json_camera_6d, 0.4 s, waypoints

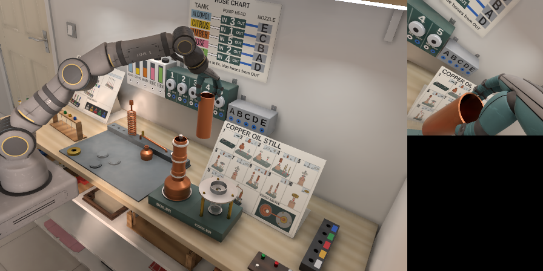R 12 -127 1017, -9 87 49, 85 -19 49, 46, tips 13 10 105, 20 68 106, 5 68 105. Base. Camera 1590, 9 -87 -49
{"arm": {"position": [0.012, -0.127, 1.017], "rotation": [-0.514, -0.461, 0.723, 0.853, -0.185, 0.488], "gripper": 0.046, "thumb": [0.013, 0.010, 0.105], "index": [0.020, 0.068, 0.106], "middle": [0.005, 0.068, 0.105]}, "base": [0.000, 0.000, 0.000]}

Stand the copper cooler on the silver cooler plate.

{"arm": {"position": [0.066, 0.006, 0.982], "rotation": [-0.268, -0.492, 0.828, 0.959, -0.058, 0.276], "gripper": 0.031, "thumb": [0.014, 0.030, 0.102], "index": [0.019, 0.058, 0.105], "middle": [0.005, 0.058, 0.103]}, "base": [0.000, 0.000, 0.000]}
